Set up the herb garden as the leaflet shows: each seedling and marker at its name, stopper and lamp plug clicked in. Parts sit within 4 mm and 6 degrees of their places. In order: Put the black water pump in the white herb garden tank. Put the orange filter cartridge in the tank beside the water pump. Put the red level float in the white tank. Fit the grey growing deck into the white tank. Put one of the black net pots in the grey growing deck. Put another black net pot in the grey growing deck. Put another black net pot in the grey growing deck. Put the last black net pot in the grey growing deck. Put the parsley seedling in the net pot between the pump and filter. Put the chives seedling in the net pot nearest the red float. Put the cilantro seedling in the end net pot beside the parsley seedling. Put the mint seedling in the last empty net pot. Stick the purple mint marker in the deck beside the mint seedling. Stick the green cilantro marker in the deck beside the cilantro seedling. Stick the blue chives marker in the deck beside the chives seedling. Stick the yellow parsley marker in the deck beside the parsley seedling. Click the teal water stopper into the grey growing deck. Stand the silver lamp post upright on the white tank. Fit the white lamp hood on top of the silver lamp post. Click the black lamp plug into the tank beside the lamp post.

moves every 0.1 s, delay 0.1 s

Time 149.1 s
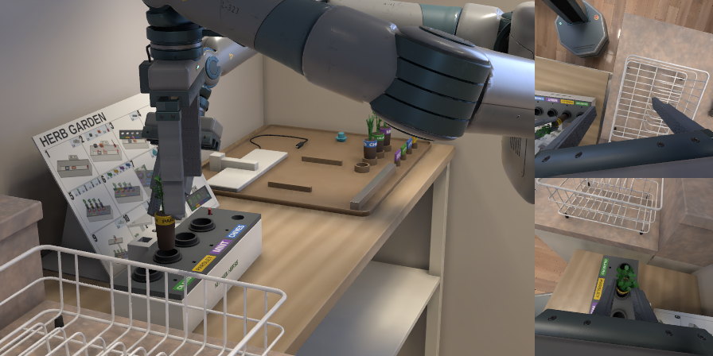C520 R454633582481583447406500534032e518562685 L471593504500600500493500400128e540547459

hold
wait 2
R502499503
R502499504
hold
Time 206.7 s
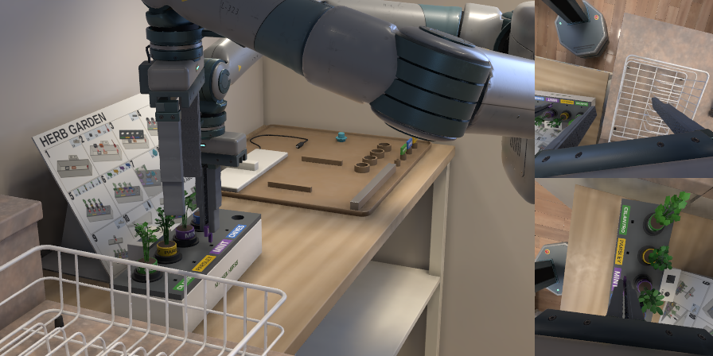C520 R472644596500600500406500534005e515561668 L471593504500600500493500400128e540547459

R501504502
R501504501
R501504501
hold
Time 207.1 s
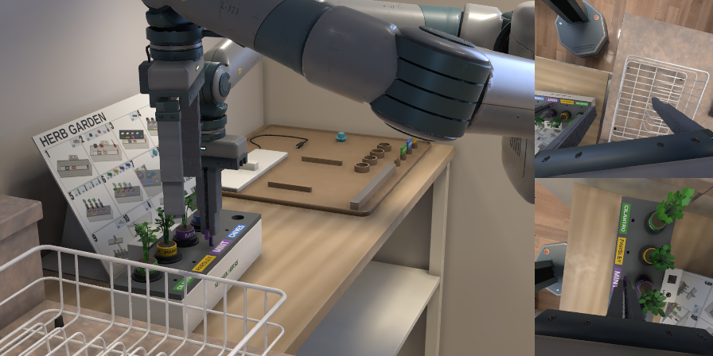C520 R472646596500600500406500534005e515562669 L471593504500600500493500400128e540547459

R502503501
hold
hold
R501499501
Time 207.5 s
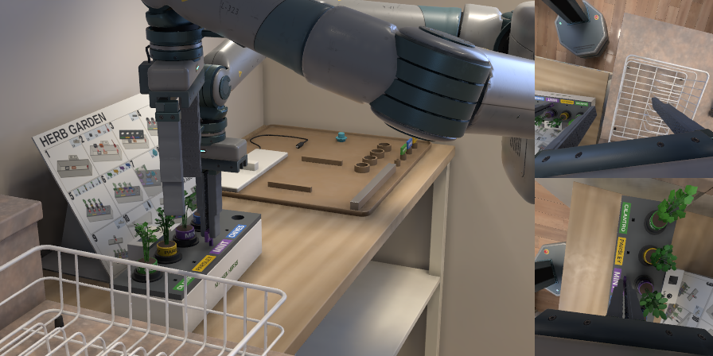C520 R472647596500600500406500534005e515562668 L471593504500600500493500400128e540547459

hold
R501501501
R501506501
R501509501
R501510501
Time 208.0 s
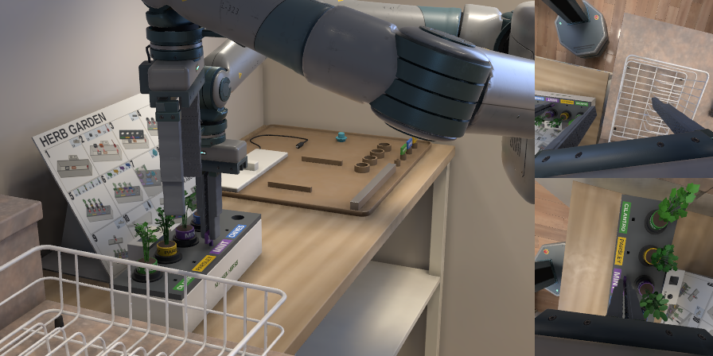C520 R472648596500600500406500534005e515563668 L471593504500600500493500400128e540547459

R502507501
hold
hold
R502500501500500499510
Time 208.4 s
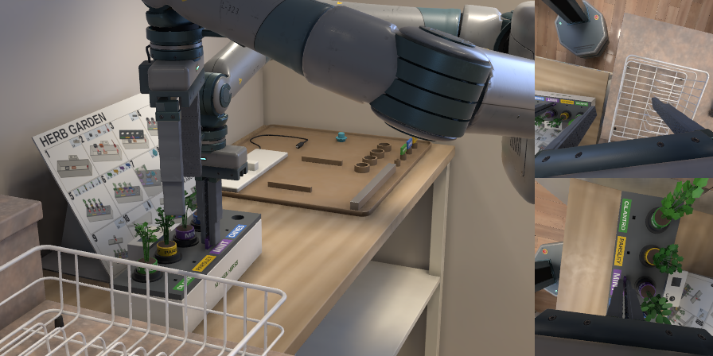C520 R472650596500600500406500534005e514564668 L471593504500600500493500400128e540547459

R501499501
hold
hold
hold
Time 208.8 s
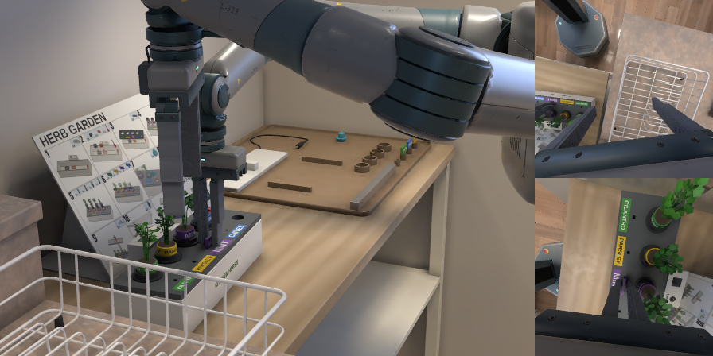C520 R472651596501600500406501534015e514565668 L471593504500600500493500400128e540547459

hold
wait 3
R503484504
R507472509500500501505e504481510
R517470526e508477529
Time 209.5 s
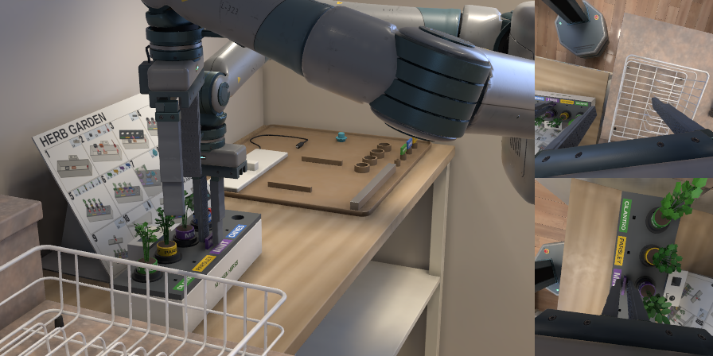C520 R472648596501600500406501534015e514564668 L471593504500600500493500400128e540547459

R529480545500501500500e513481549
R540492562
R545498572
R548502576500501499500
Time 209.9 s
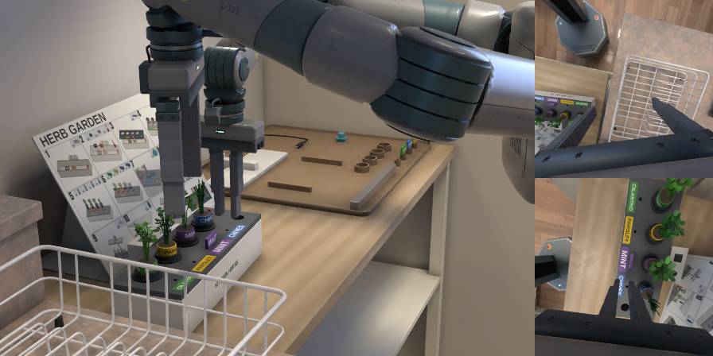C520 R481642610499600500406500535020e518557682 L471593504500600500493500400128e540547459

R550504577
R551504577500501499500e542501576
R551504578500501499500e547501572
R550504578e554502572
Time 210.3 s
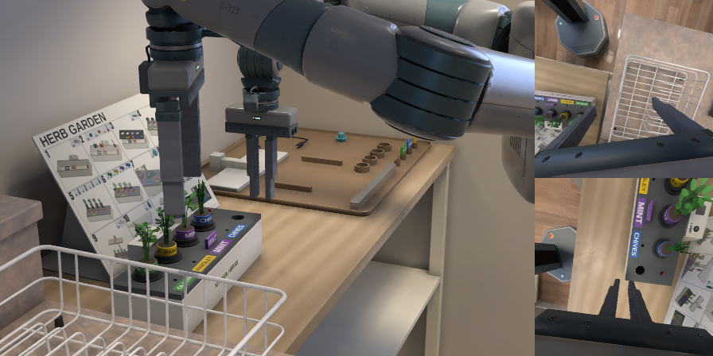C520 R496643635499600499407500536020e530556708 L471593504500600500493500400128e540547459

R550505578e558504567
R550505578501501499500
R550505578
R550504578501501499500
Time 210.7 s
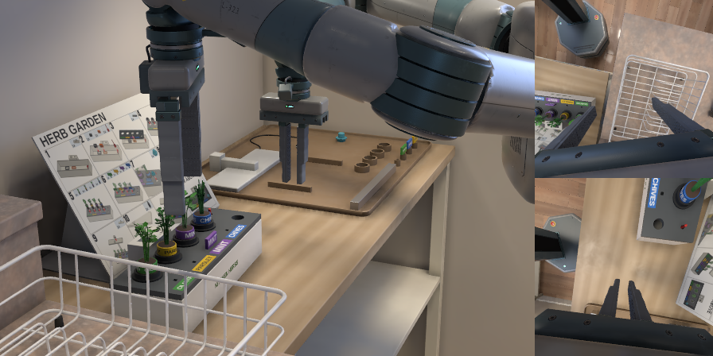C520 R512645661499600499407500537020e549556732 L471593504500600500493500400128e540547459

R550504578
R550504578501501499500e589519548
R550505577e593522541
R550505577501501499500e597523533
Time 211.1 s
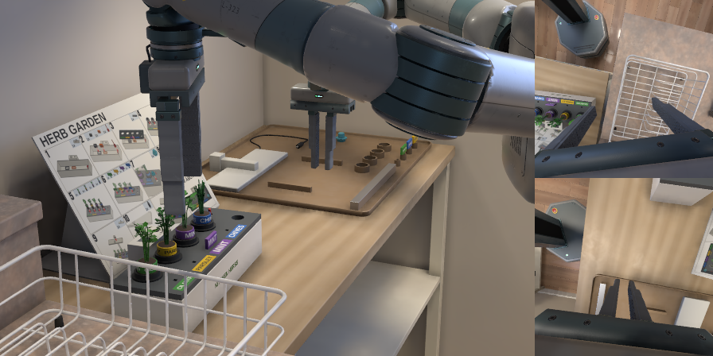C520 R528646686500600499407500537020e576562751 L471593504500600500493500400128e540547459

R550505577e598528525
R550504577501501499500
R550504577501502499500
R550504578
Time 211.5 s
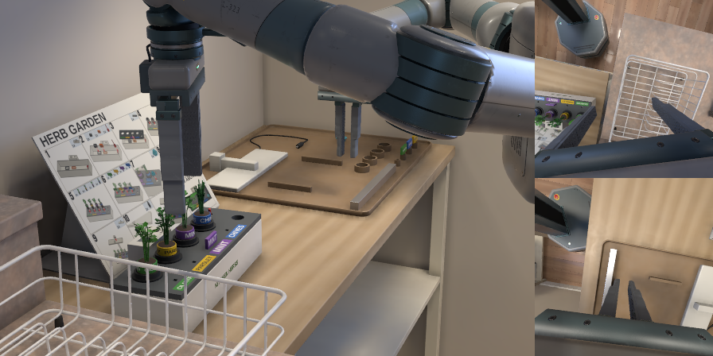C520 R542647708500600499408500538020e609571760 L471593504500600500493500400128e540547459

R551505578
R551504578e579531487
R551504578501501499500e569527484
R551504577e560524482
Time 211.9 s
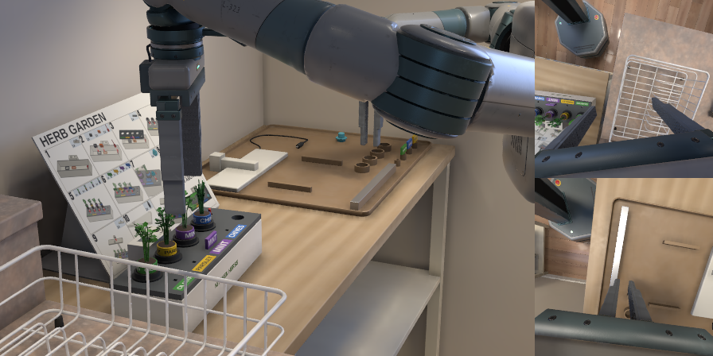C520 R560649737500600499408500539020e640582759 L471593504500600500493500400128e540547459

R550505577e551519482
R550505577501501499500e542515483
R548506574e534510485
R540512560e524506489
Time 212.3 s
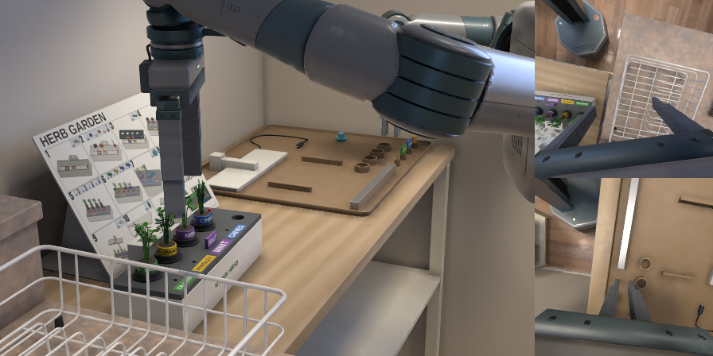C520 R575651762500600498408500540020e658590753 L471593504500600500493500400128e540547459

R529517542502501500500e514503493
R516515523e508502496
R508508511e504501498
Re500500500
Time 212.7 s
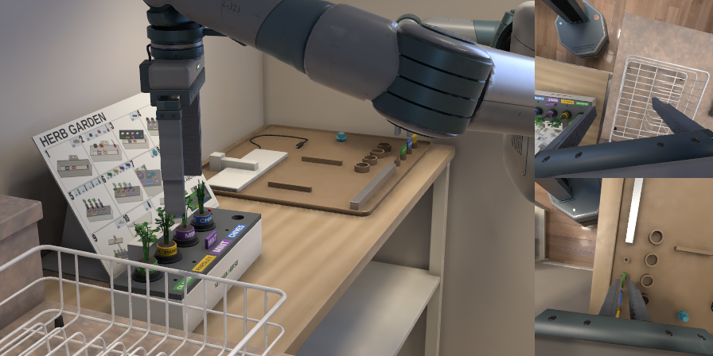C520 R584656775500600499409500541020e665592750 L471593504500600500493500400128e540547459

hold
hold
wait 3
R501499498
R501499497
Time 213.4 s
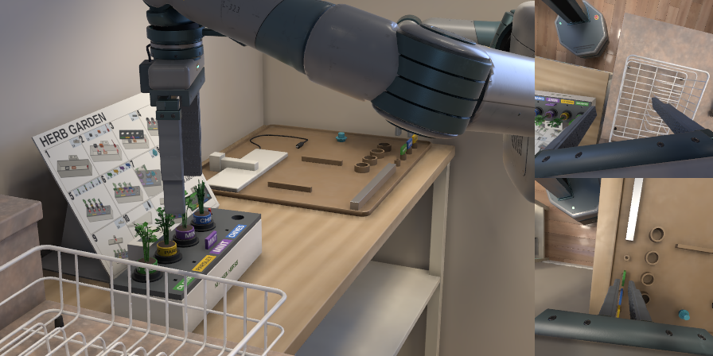C520 R585656776500600500409500541020e666592749 L471593504500600500493500400128e540547459

hold
hold
hold
R500512498
R500523498
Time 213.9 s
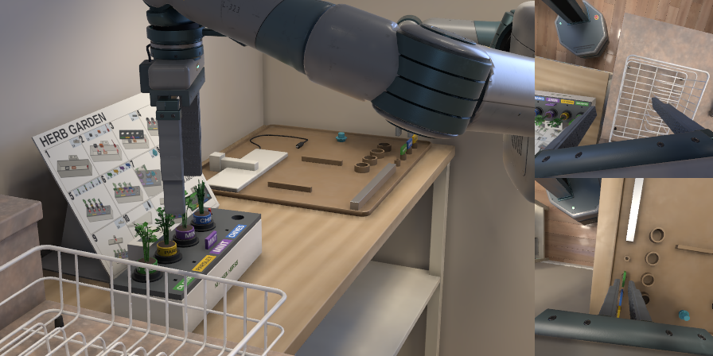C520 R585656775500600500409500541020e666592749 L471593504500600500493500400128e540547459

R500529498e497502501
R501524499e498505500
R501515499
hold
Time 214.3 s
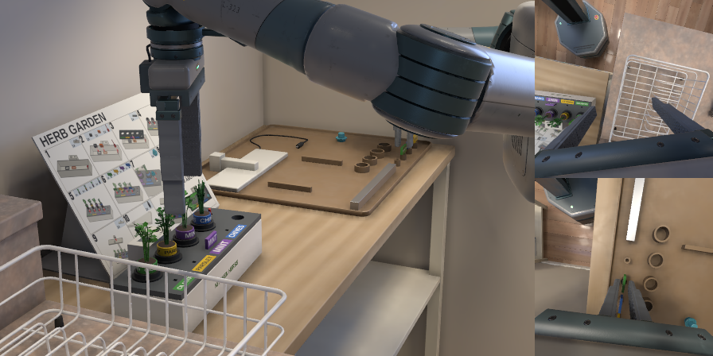C520 R584664775500600500409500541020e665592749 L471593504500600500493500400128e540547459

hold
hold
R501498499500500500480
hold
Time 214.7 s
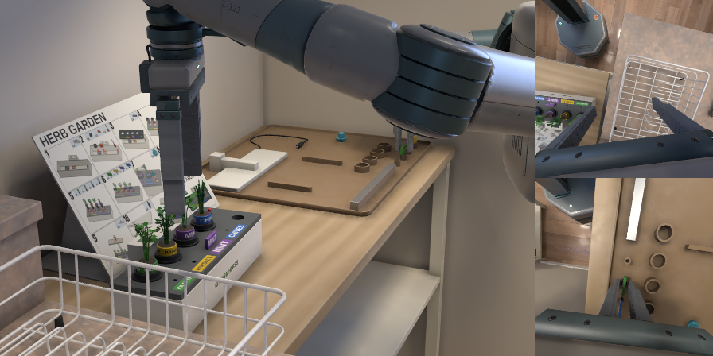C520 R585666775500600500409500541020e666593749 L471593504500600500493500400128e540547459

hold
R501499499
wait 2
R500484499
R499469496e497496502
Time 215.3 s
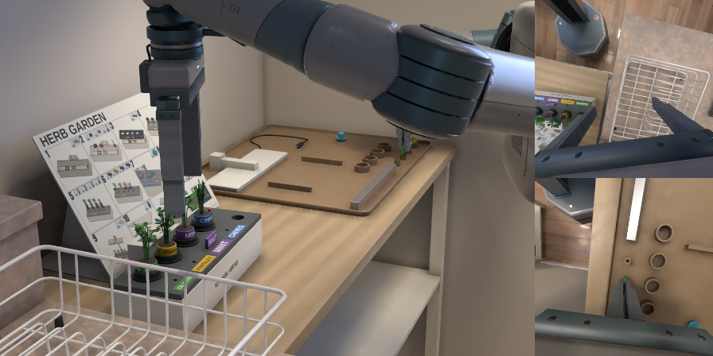C520 R585666775500600500409500541005e666593749 L471593504500600500493500400128e540547459

R493457487e495496503
R486457475500499500500
R477464458
R468472444e473490513
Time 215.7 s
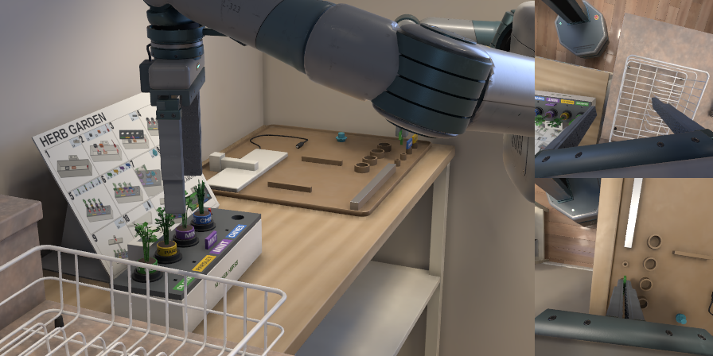C520 R582653770500600500409500541005e665592750 L471593504500600500493500400128e540547459

R462481433e466490515
R458487427499499500500e457488517
R457491424e448483518
R457493423e439479518
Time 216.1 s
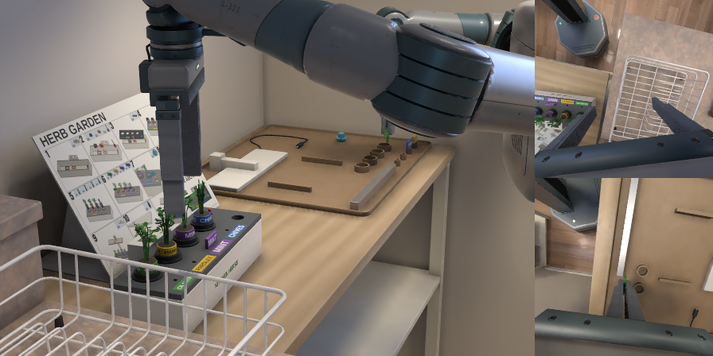C520 R571648752501600501409500540005e655588754 L471593504500600500493500400128e540547459

R457494423
R457494423499499501500
R457494423
R457494422
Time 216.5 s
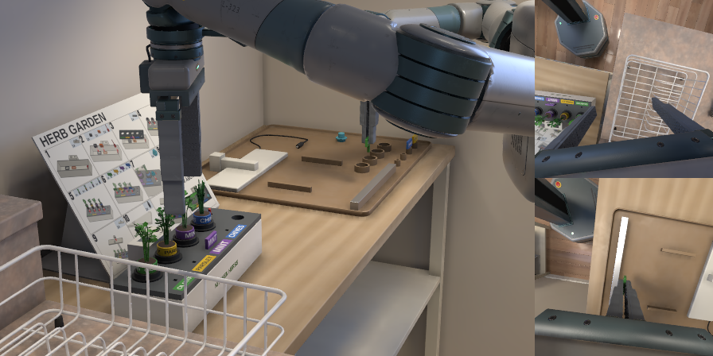C520 R554645724501600501408500539005e634580760 L471593504500600500493500400128e540547459

R456494422499499500500
R456494422
R456494422e399466478
R456494422498499501500
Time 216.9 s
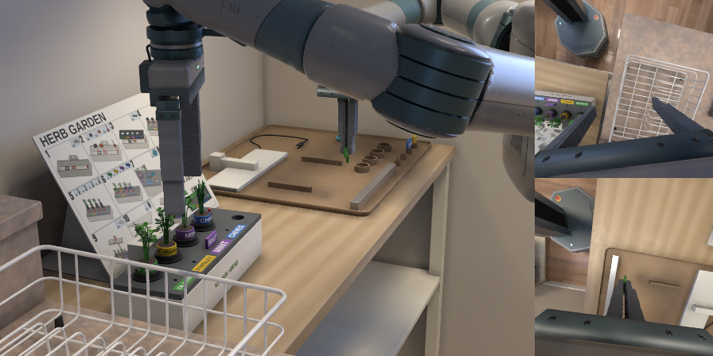C520 R540643699501600502408500539005e603569759 L471593504500600500493500400128e540547459

R456494423
R456493423
R456493423499499501500e413480447
R456494422e418482441
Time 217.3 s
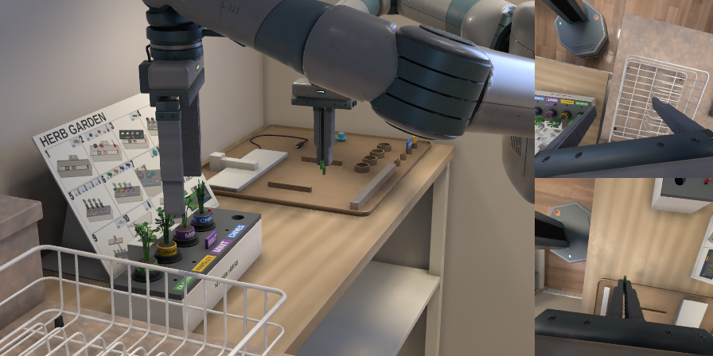C520 R525642674501600501407501538005e571559748 L471593504500600500493500400128e540547459

R455494422e424485436
R456494422e431489433
R456494423499499501500e438493431
R456494423e444495428
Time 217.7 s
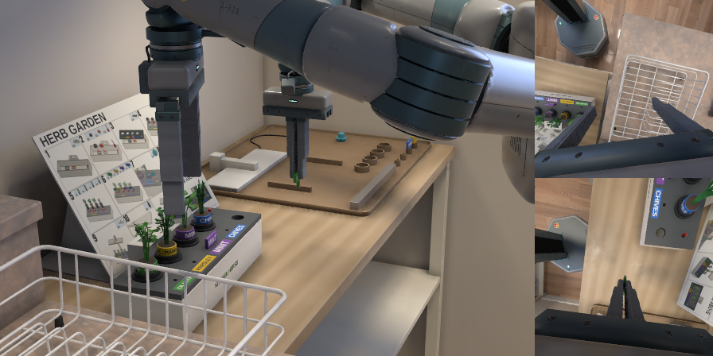C520 R512640652501600501407500537005e545554728 L471593504500600500493500400128e540547459

R456493424e450498426
R456493424499499501500e456500426
R456493424e461503424
R456494424e466505422
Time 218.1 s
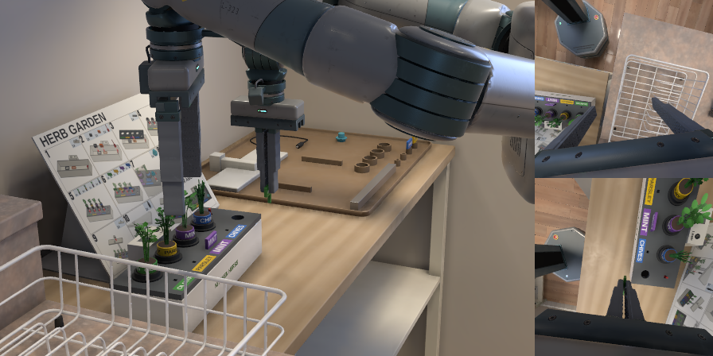C520 R498638627501600501407501536005e528552704 L471593504500600500493500400128e540547459

R455494424499499501500e471507420
R455494424e476508417
R455494425
R456494426
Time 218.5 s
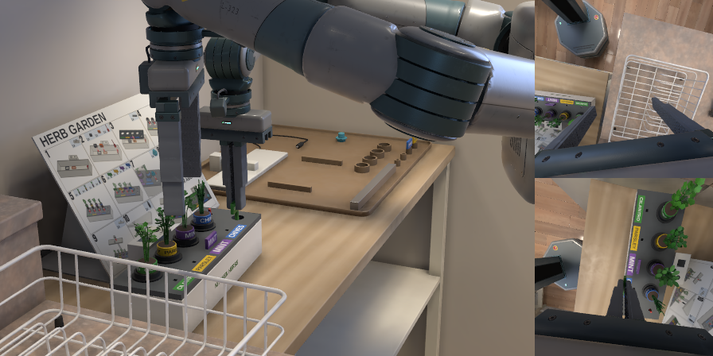C520 R481636599502600501406501535005e518553678 L471593504500600500493500400128e540547459

R457494428499499502500
R459497430
R463504437
R467512445
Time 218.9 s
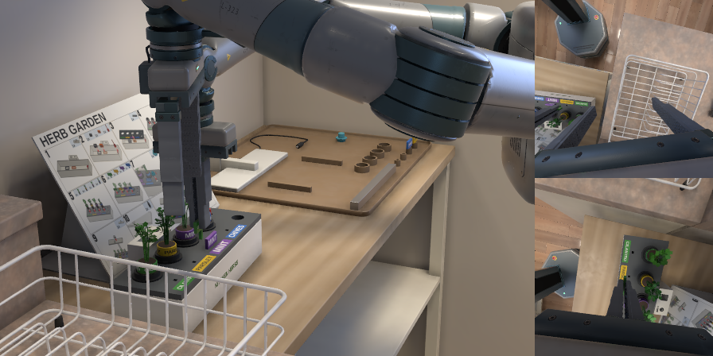C520 R467635575502600500406502534005e514558649 L471593504500600500493500400128e540547459

R476521460
R485528477
R493526491
R497517499
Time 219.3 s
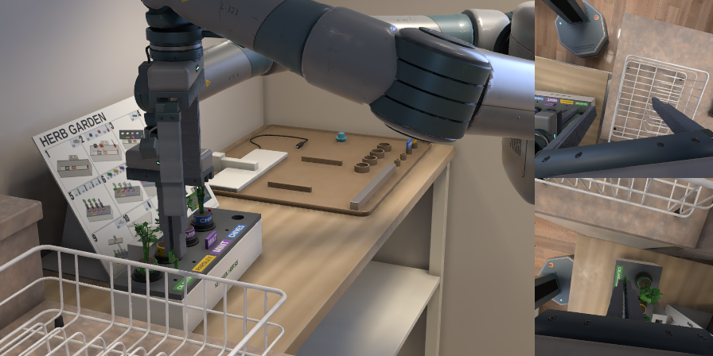C520 R460642561501600500406501534005e517566625 L471593503500600500493500400128e540547459

hold
hold
hold
hold
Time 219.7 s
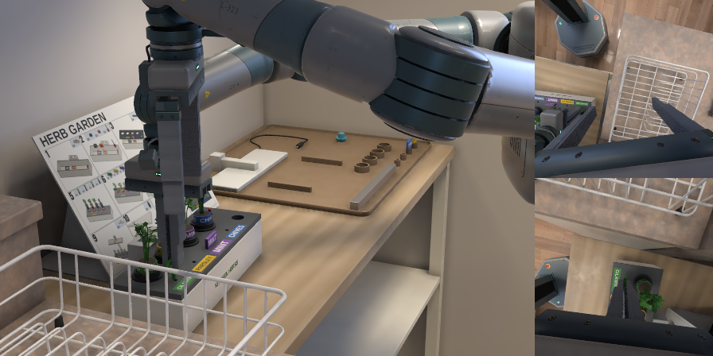C520 R459645561500600500406500534005e517569624 L471593504500600500493500400128e540547459

hold
R502499502
R503499503
R503499504
hold
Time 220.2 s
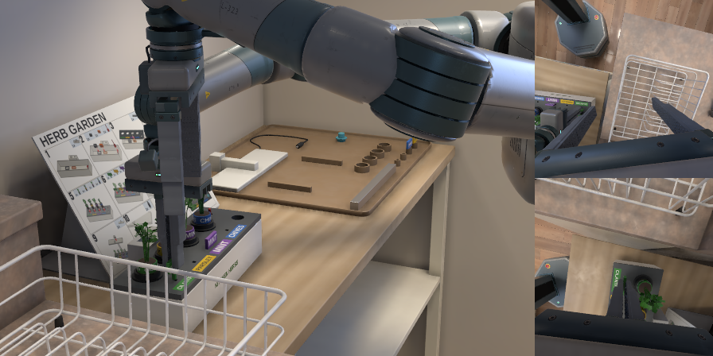C520 R459645561500600500406500534005e517569624 L471593504500600500493500400128e540547459

hold
hold
hold
R502500501
R502501501
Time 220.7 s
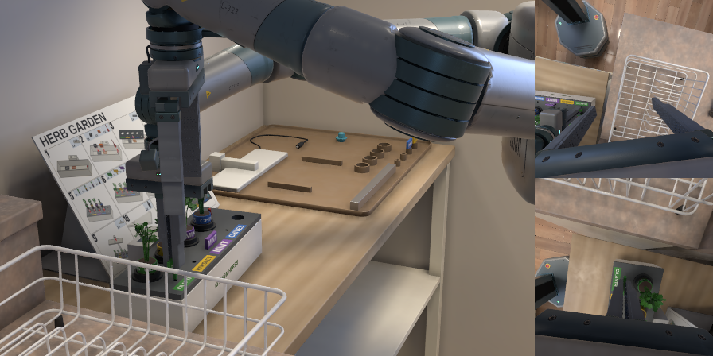C520 R459645562500600500406500534005e517569625 L471593504500600500493500400128e540547459

R502503501
R502503501
hold
hold
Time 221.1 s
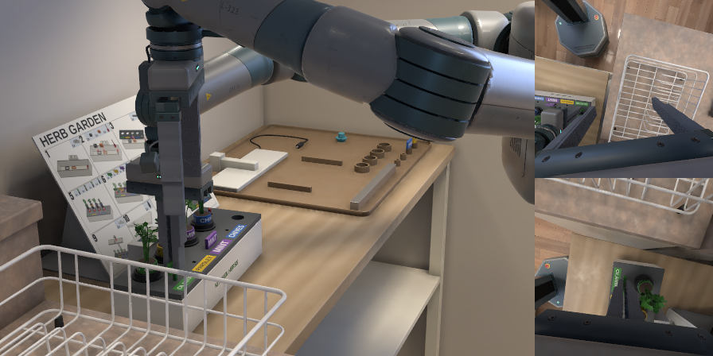C520 R459647562500600500406500534005e517569625 L471593504500600500493500400128e540547459

hold
R502504501
R502508501
R502511501
R501509502
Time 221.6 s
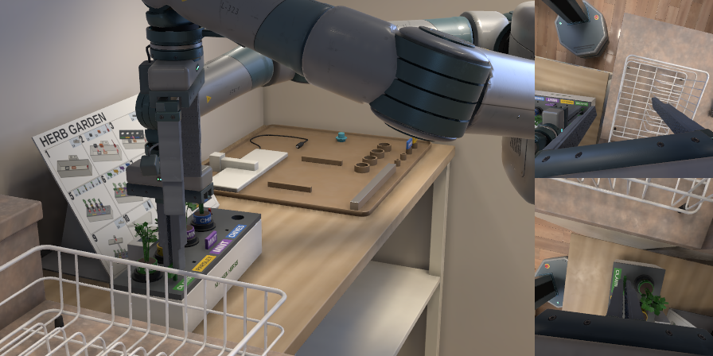C520 R459648562500600500406500534005e517570624 L471593504500600500493500400128e540547459

hold
hold
hold
R502499501500500500510
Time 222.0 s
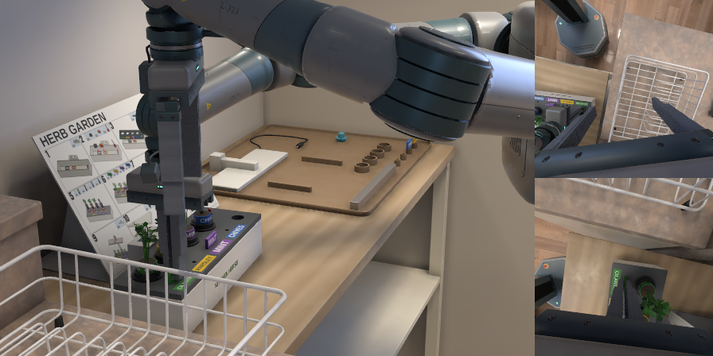C520 R459650562500600500406500534005e517572624 L471593504500600500493500400128e540547459

hold
R502498501
R502498501
hold
hold
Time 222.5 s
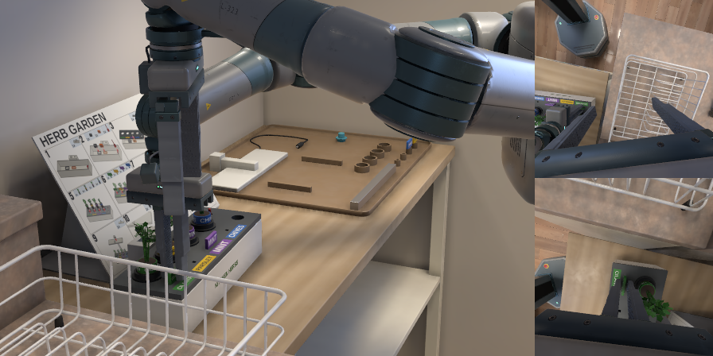C520 R459650562500600500406500534015e517572624 L471593504500600500493500400128e540547459

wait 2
R502484502
R503469504500500500505
R509458514
R516459526
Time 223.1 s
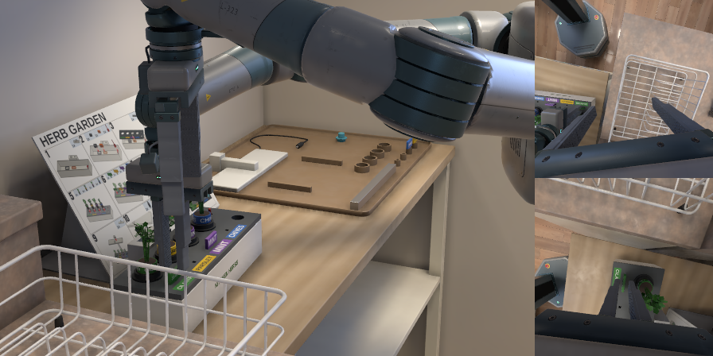C520 R459645562500600500406500534020e517570625 L471593504500600500493500400128e540547459

R525469542
R532479555499500500500
R538489565e498478585
R542496571
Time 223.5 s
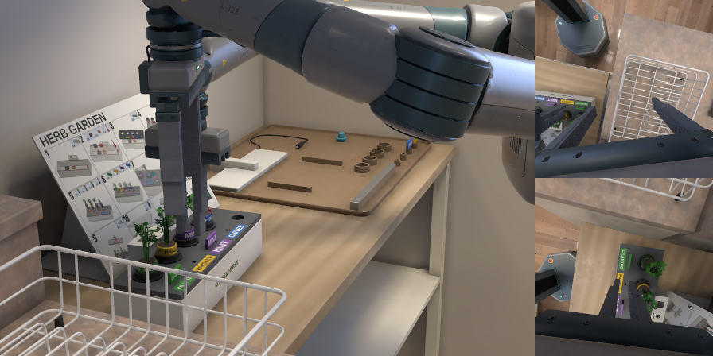C520 R467635575499600500406499534020e514559643 L471593504500600500493500400128e540547459

R545500575500501499500
R546503576
R546503577
R546504577
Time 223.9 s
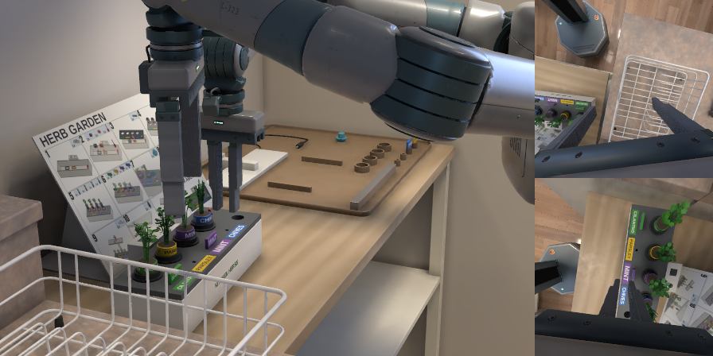C520 R481635599499600499406499535020e517553673 L471593504500600500493500400128e540547459

R545504577501501498500e528496576
R546504576e533496574
R545503576501501499500
R546503576
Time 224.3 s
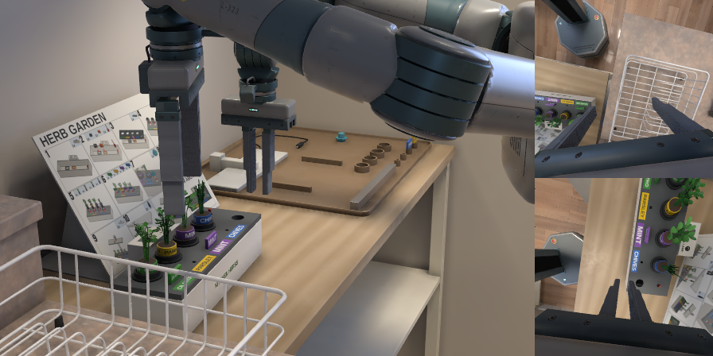C520 R495636624499600500407499536020e526551699 L471593504500600500493500400128e540547459

R545504577500501499500
R545504577e554507569
R545504577e559509565
R546504577501501499500e565510562
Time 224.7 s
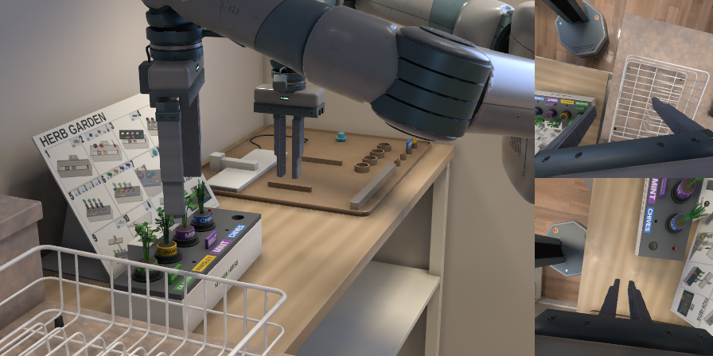C520 R509637649499600499407499537020e541552723 L471593504500600500493500400128e540547459

R546504577e570514558
R545504576e576517555
R545504576e582519550
R545504576501501499500
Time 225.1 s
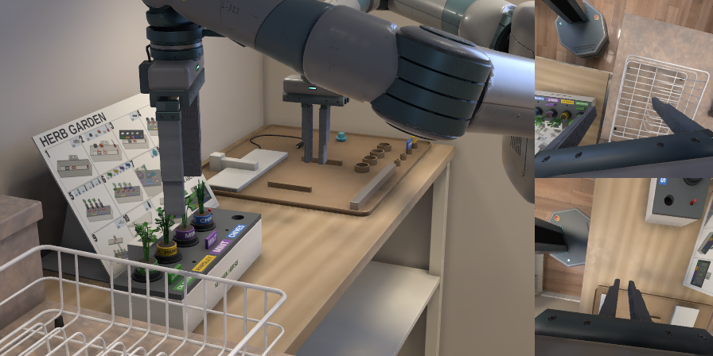C520 R524639674499600499407500537020e565556744 L471593504500600500493500400128e540547459

R545504576
R545504576
R545503576
R545503576501501499500
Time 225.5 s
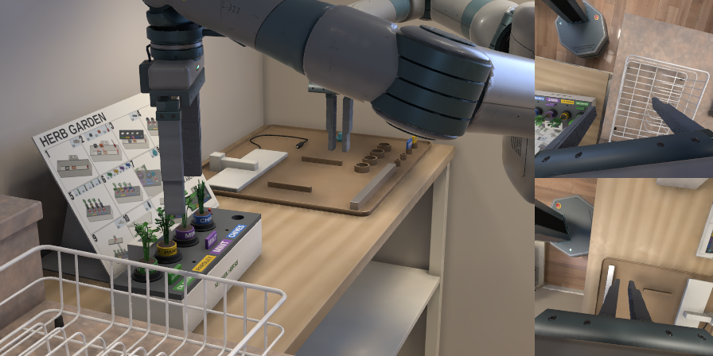C520 R538640699499600499408500538020e595565758 L471593504500600500493500400128e540547459

R546504576
R546504576
R546504577e579532493
R546504576e569533488
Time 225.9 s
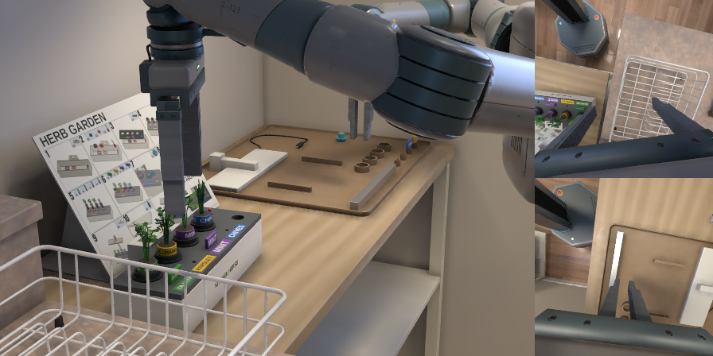C520 R552641723500600499408500539020e626577761 L471593504500600500493500400128e540547459

R545504576501501499500
R545504576
R546504576
R546503576
